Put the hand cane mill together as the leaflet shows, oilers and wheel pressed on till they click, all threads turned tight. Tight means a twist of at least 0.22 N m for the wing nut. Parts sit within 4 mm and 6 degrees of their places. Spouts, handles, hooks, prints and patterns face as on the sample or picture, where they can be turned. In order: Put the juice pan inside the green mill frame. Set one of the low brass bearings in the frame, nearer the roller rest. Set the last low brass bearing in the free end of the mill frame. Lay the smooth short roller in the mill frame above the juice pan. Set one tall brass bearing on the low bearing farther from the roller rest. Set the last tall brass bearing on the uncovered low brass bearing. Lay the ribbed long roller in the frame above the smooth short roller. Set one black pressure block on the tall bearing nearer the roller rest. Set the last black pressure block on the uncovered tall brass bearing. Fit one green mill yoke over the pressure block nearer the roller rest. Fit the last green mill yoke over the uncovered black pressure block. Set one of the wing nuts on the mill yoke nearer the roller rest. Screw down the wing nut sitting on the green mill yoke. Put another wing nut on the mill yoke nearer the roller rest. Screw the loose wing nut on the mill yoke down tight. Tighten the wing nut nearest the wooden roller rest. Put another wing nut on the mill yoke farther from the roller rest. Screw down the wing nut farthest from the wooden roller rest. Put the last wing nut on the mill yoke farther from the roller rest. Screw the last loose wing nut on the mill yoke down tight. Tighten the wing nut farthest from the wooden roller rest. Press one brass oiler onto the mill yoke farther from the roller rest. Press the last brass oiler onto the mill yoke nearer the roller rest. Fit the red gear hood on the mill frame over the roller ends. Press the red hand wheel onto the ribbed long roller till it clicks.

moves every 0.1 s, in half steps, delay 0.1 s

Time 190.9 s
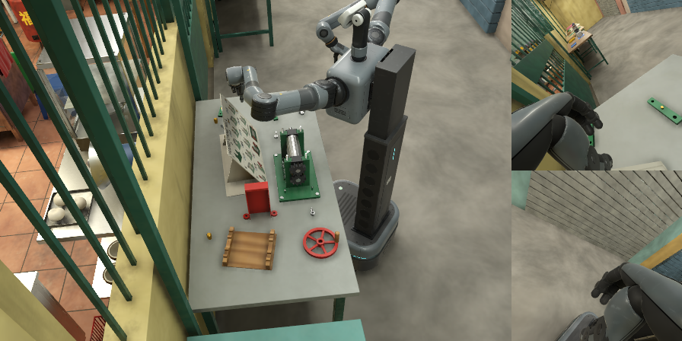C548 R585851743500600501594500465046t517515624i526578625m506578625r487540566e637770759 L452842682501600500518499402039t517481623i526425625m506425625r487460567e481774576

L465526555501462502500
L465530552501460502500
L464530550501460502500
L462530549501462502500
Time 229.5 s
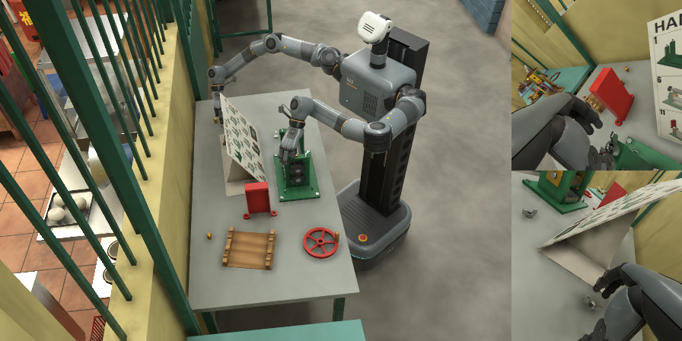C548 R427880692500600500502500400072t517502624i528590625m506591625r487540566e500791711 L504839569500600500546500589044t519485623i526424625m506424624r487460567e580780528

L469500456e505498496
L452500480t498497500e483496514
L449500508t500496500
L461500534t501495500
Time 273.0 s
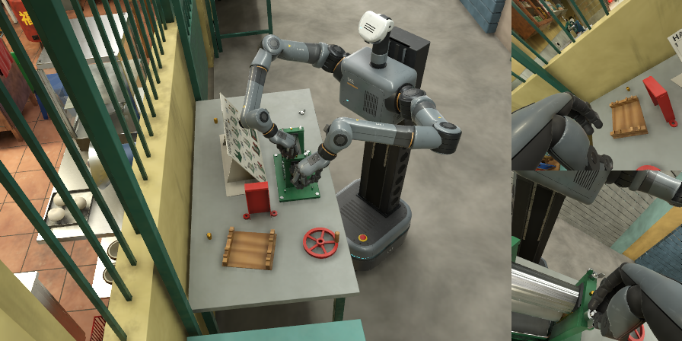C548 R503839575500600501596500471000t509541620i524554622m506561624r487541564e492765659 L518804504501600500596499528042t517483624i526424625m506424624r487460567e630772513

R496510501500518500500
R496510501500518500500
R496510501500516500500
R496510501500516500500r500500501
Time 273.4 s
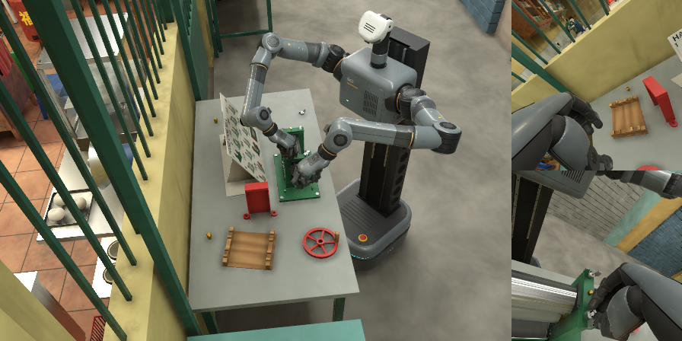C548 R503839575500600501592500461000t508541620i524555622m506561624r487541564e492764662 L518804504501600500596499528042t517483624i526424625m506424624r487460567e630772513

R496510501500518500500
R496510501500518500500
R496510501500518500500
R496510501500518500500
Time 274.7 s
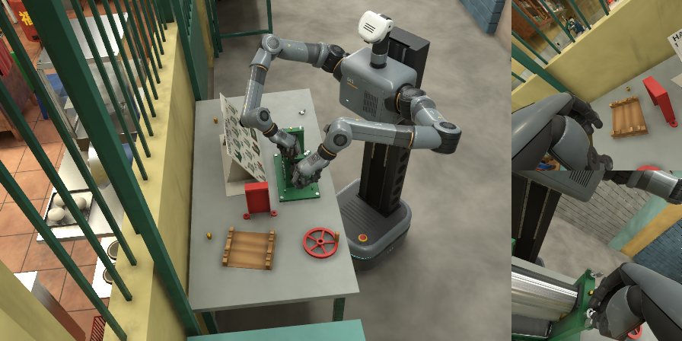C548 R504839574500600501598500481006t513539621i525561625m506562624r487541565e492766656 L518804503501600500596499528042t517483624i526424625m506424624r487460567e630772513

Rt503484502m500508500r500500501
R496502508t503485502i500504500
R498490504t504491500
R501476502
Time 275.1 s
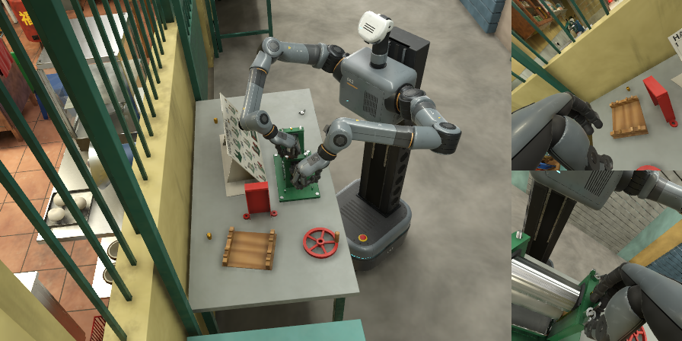C548 R503839575500600500599500484030t515523624i526570625m506570625r487541566e492766656 L518804504501600500596499528042t517483624i526424625m506424624r487460567e630772513

R503454500500496500500t502500500
R501442502500492500500t499503500m500499500
R498442501500490500500t499504500
R498454501499490498500t499503500e509480495
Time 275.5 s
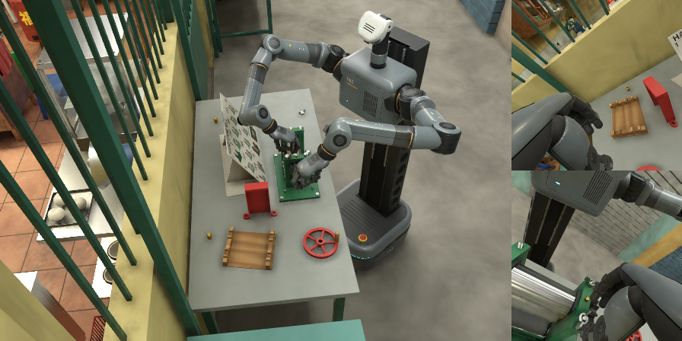C548 R503829575500600500599500488034t518520624i526570625m506571625r487541566e494762657 L518804504501600500596499528042t517483624i526424625m506424624r487460567e630772513

R500474500e506486495
R502492499502498499500
hold
R500500500
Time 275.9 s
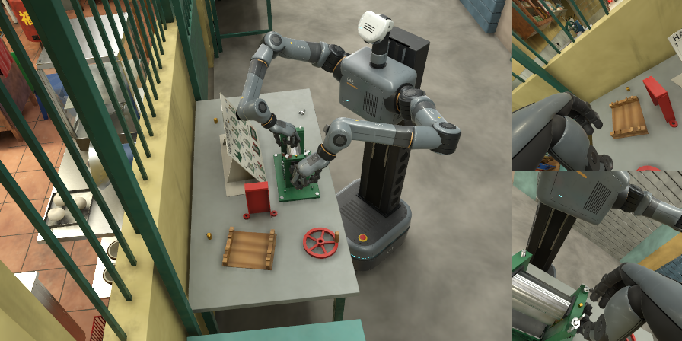C548 R503824575501600500600499491031t517523624i526570625m506570625r487541566e494761656 L518804504501600500596499528042t517483624i526424625m506424624r487460567e630772513

hold
hold
B501500504
B505500514
B511500529
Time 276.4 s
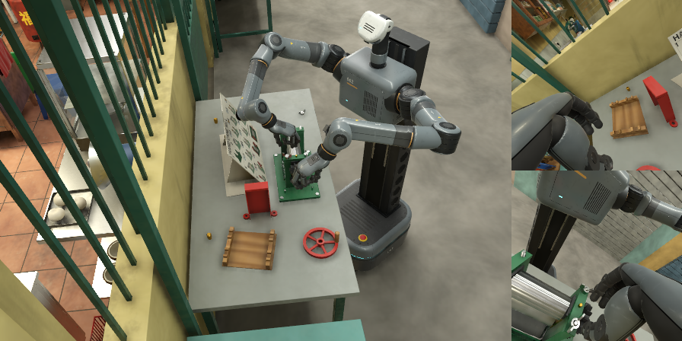C548 R503824575501600500600499492031t517523624i526570625m506570625r487541566e494761656 L518804503501600500596499528042t517483624i526424625m506424624r487460567e630772513

R501502494 L501502494 B516501545
B520501557
L504504492 B523501565
B526502569
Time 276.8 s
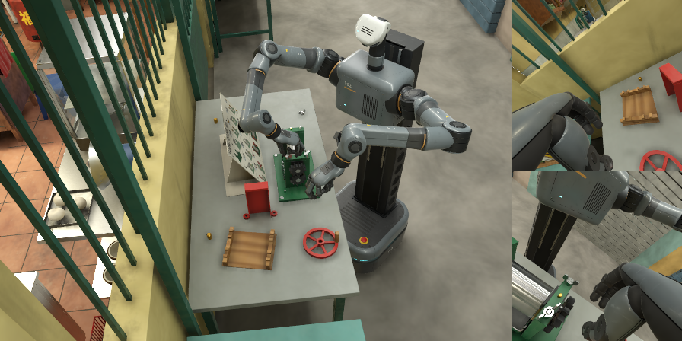C548 R508825554501600500600499506031t517523624i526570625m506570625r487541566e487761629 L533804486501600500591499542042t517483624i526424625m506424624r487460567e645772512

R503498500 B526502572
L501498502 B526502570
B524502563
B521501555
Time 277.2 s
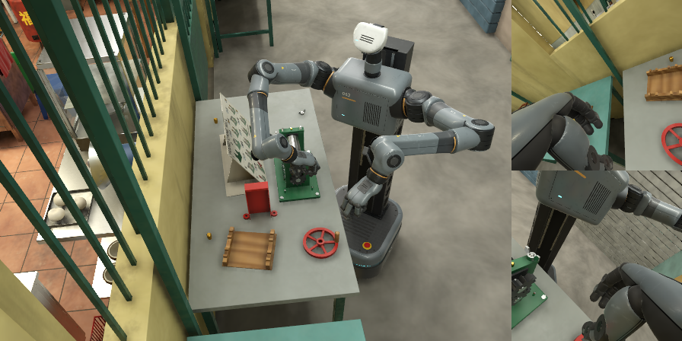C548 R521824526501600501596499528031t517523624i526570625m506570625r487541566e484761595 L560804465501600500580499561042t517483624i526424625m506424624r487460567e664772515

B516501544
R497498505 B511501531
L497496505 B506500517
R497498505 L494498505 B502500503
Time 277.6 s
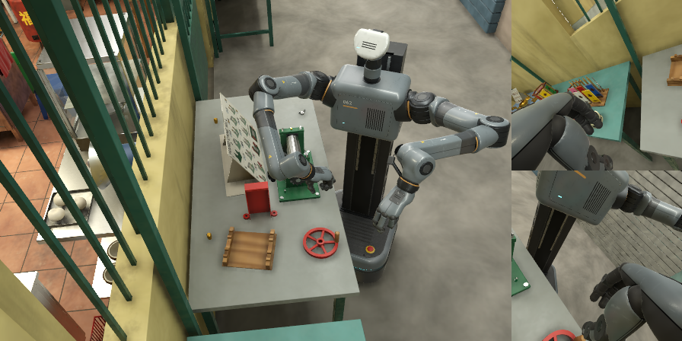C548 R530824512500600501592499539031t517523624i526570625m506570625r487541566e485761581 L576804456501600500572499569042t517483624i526424625m506424624r487460567e671772517

B500500493
R497500503 B500500486
B500500479
L500500500 B500500473
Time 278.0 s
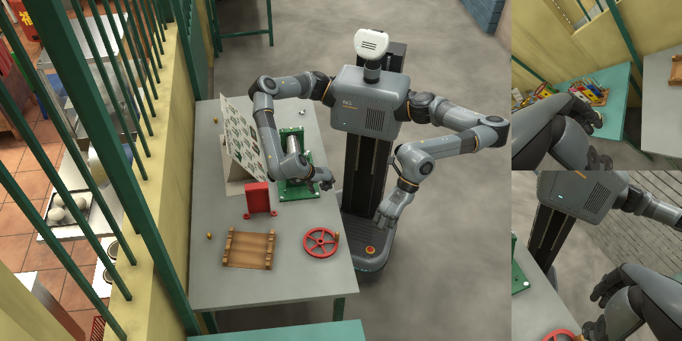C548 R528824514500600500593499537031t517523624i526570625m506570625r487541566e483761583 L572804456501600500573499568042t517483624i526424625m506424624r487460567e668772515

R498500501 L498500501 B500500467
B500500460
L497498503 B500500454
B500500448
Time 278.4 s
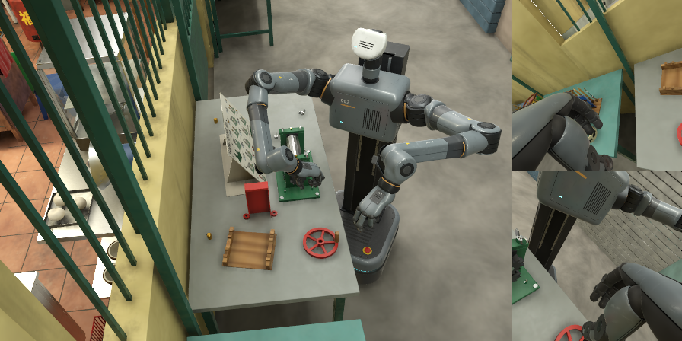C548 R517824521500600501596499527031t517523624i526570625m506570625r487541566e480761597 L555804460501600500580499560042t517483624i526424625m506424624r487460567e655772507

R498500501 B500500443
L498500501 B500500438
B500500434
R500500503 B500500430
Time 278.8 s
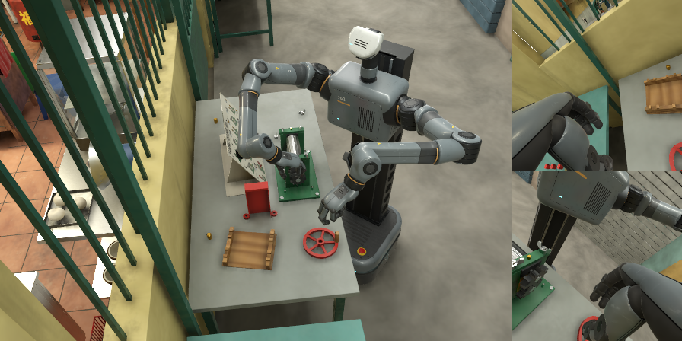C548 R500824537501600500600499509031t517523624i526570625m506570625r487541566e477761618 L527804469501600500589499545042t517483624i526424625m506424624r487460567e633772498

B500500426
B500500422
B500500419
B500500417
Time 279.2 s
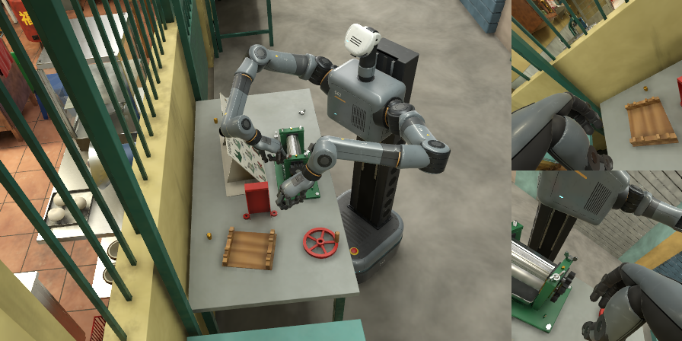C548 R484824560501600500599499487031t517523624i526570625m506570625r487541566e480761646 L495804488501600500597499524042t517483624i526424625m506424624r487460567e604772492

L500498503 B500500416
B500500415
B500500414
L500500500 B500500414
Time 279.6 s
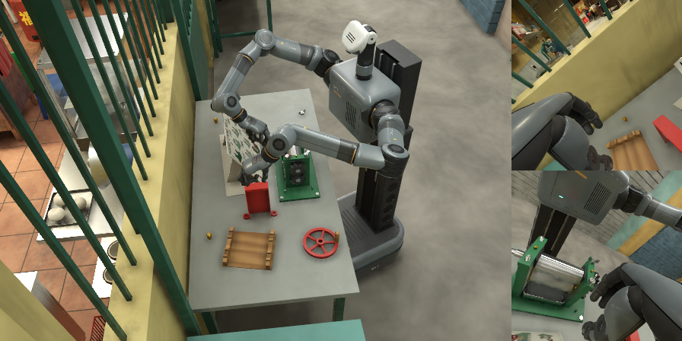C548 R474824586501600500594499465031t517523624i526570625m506570625r487541566e487761667 L469804514501600500600499502042t517483624i526424625m506424624r487460567e580772493

B500500415
B500500417
B500500419
B500500422
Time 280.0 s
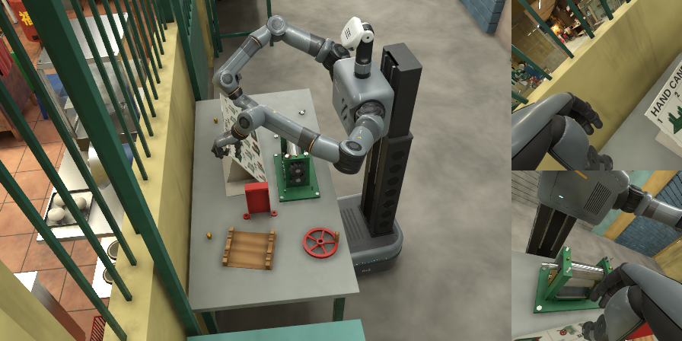C548 R469824618501600500582499443031t517523624i526570625m506570625r487541566e503761692 L446804549501600499597499476042t517483624i526424625m506424624r487460567e548772501

B500500425
B500500428
B500500432
B500500437
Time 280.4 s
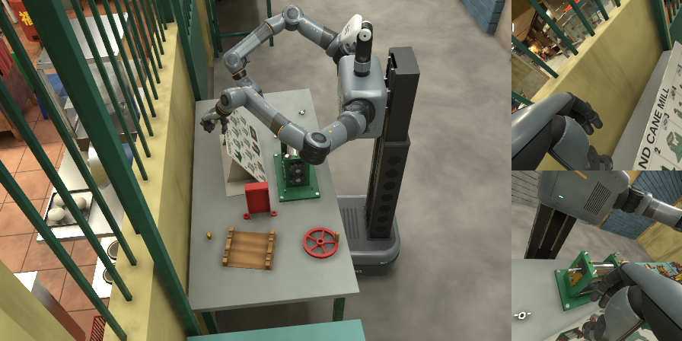C548 R473824650501600500565499424031t517523624i526570625m506570625r487541566e527761715 L433804589500600499588499452042t517483624i526424625m506424624r487460567e517772518

B500500442
L502498496 B500500448
B500500453
B500500459
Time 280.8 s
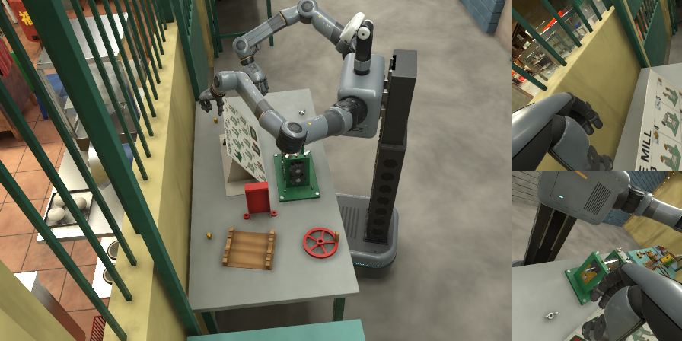C548 R480824670501600499551499414031t517523624i526570625m506570625r487541566e543761725 L430804617500600499578499438042t517483624i526424625m506424624r487460567e501772532

B500500465
R499500498 B500500472
B500500478
L500500497 B500500485
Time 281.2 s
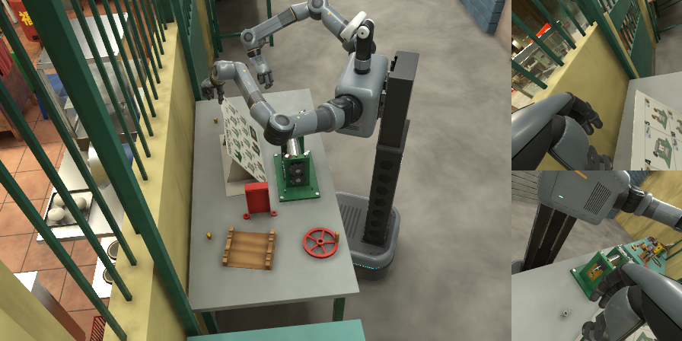C548 R485824681500600499542499409031t517523624i526570625m506570625r487541566e551761728 L431804632500600499572499431042t517483624i526424625m506424624r487460567e495772539

R499498496 L499500496 B500500492
hold
L500500497
R500500500
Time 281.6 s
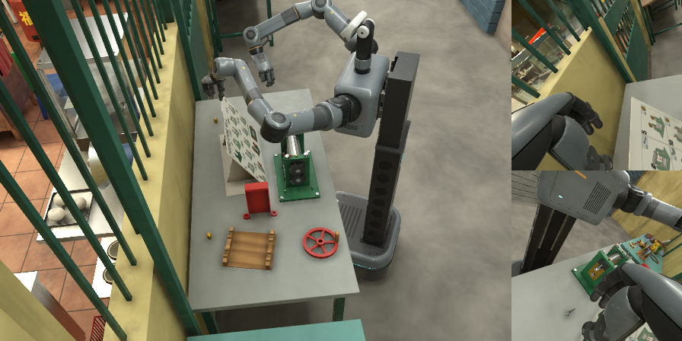C548 R487824683500600499540499408031t517523624i526570625m506570625r487541566e554761729 L431804637500600499570499429042t517483624i526424625m506424624r487460567e493772542

hold
hold
R508510504t500499500i500502500m500502500 L498506488t500496500i500503500m500504500
R518522509 L494514474t500494499m500502500r500500499
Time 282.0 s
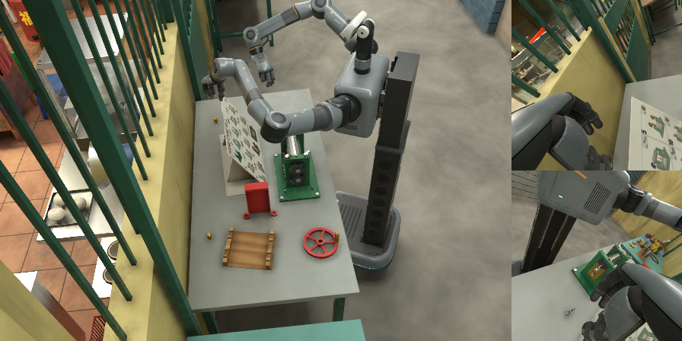C548 R487825684500600500540499408032t517523624i526571625m506571625r487541566e555761730 L431804636500600499570499429040t517482624i526425625m506425624r487460567e493772541

R531540513 L490522454t500498500r500499500
R545556520500498500500 L489530436t500497500i500502500m500501500r500499500
R556570527 L488538422t501490498i500505499m500505499r500500498
R561576527500498500500 L485542412t500498500i500502500m500501500r500501500
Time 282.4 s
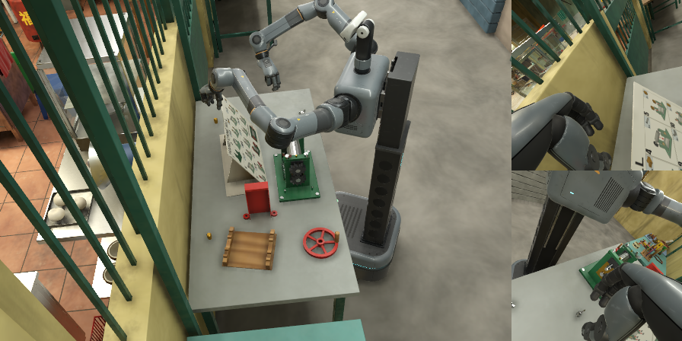C548 R496837688500600500541500409034t517522624i526572625m506572625r487541566e561764736 L428811623500600499570499429031t517476623i526429625m506428624r487459566e499774533

R564580528 L485544406t500503500i500499500
R567580528500498500500e540518527 L485544406m500499501r500500501
R567580528e537518524 L485544406
R564578525500498500500e533522522 L488542406
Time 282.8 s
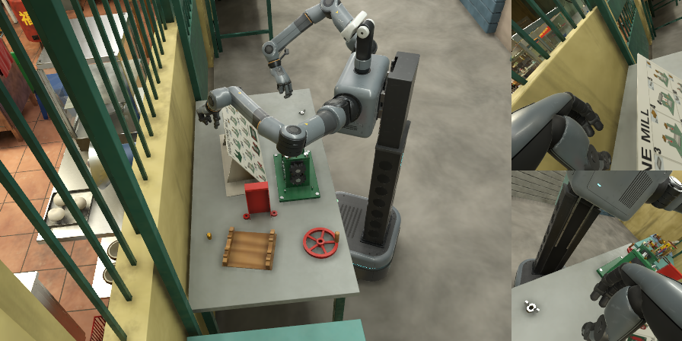C548 R509852693500600500542500409034t517522624i526572625m506572625r487541566e567767741 L425819605500600500570500429033t517478623i526428625m506428625r487460566e506775526

R563580526e528524518 L488542406
R560582523 L487544405
R554578518500498500500 L488544406
R544568516 L490544405
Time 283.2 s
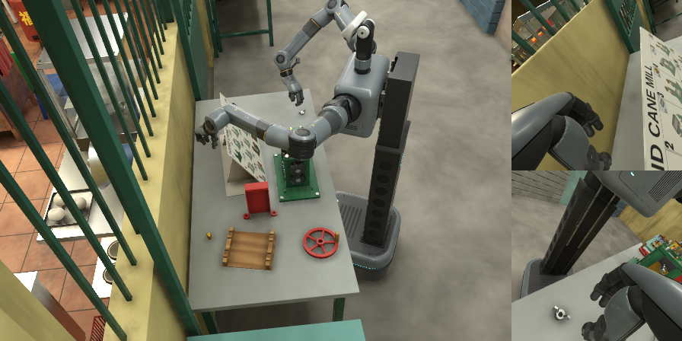C548 R522870698500600500542500409034t517522624i526572625m506572625r487541566e574773745 L423829584500600500570500429034t517479623i526428625m506428625r487460566e514774520

R530550512e516534513 L490544405
R516534507 L490544405
R507516505 L491544407
L491546407500498500500
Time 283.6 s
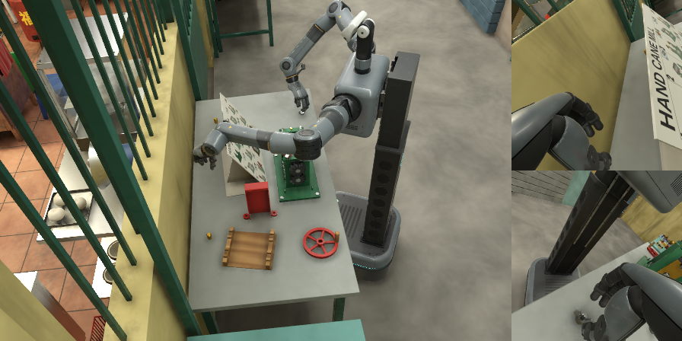C548 R528880700500600500543500410034t517522624i526572625m506572625r487541566e577779747 L420840561500600500570500429034t517479623i526428625m506428625r487460566e519773517

R499500498 L491548407
L492548408
L492550411
L493552413498500501500
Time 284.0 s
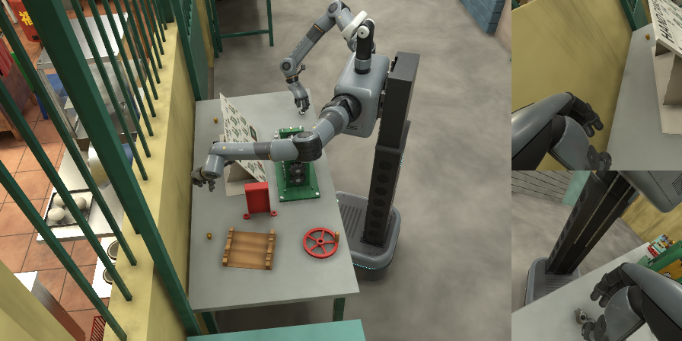C548 R528880700500600500543500410034t517522624i526572625m506572625r487541566e577779747 L419849543500600500571500429034t517479623i526428625m506428625r487460566e519774517

L495556411
L494560414
L495564421
L497570427e463540518
